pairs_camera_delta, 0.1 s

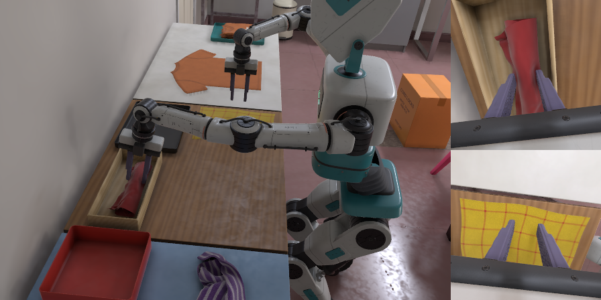R 56 -220 1852, -5 82 57, 99 10 -5, 43. L -290 88 1446, -22 79 58, 97 23 6, 40. Base. Camera 964, 5 -82 -58

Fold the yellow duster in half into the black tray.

L: position x=+0 y=+0 z=+0 rotation rx=-0.1 ry=+0.0 rz=+0.1 | base forward=+0 left=+0 turn_left=+0.0
